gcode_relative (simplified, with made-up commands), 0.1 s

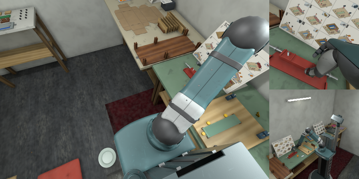R 329 -486 44, 32 2 -95, 5 -100 0, 28, tips 15 18 124, 15 76 125, 6 44 74. Base. Camera 2 149 766, 47 -18 -87, -35 -94 0

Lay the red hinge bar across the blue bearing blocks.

G91 G1 X0.4 Y-0.1 Z-0.5 A-0.1 B-0.2 C0.1 S27.7
